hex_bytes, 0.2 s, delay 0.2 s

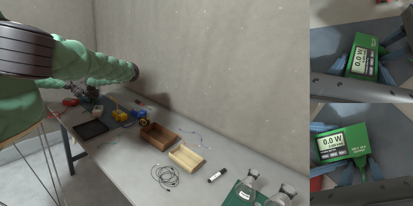R -481 653 1291, -5 95 29, 98 0 18, 38. L -536 651 1340, 75 65 14, 19 -1 -98, 70. Base. Camera 674, 3 44 90, 100 -7 0

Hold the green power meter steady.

8067FA789800800800A7F8438047A08008008005DA800800800
